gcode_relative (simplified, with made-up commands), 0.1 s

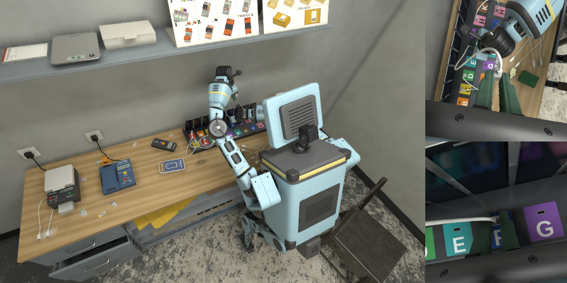R 701 9 859, 53 0 -85, 0 -100 0, 12. L 600 105 1206, -1 -42 -91, -100 0 1, 10. Base. Camera -238 676 2036, 54 -30 -78, -40 -91 6

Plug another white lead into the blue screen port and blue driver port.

T1 G91 G1 X0.0 Y0.0 Z0.0 A0.0 B0.0 C0.0 S0.0
T2 G91 G1 X0.0 Y0.0 Z0.0 A0.0 B0.0 C0.0 S0.0
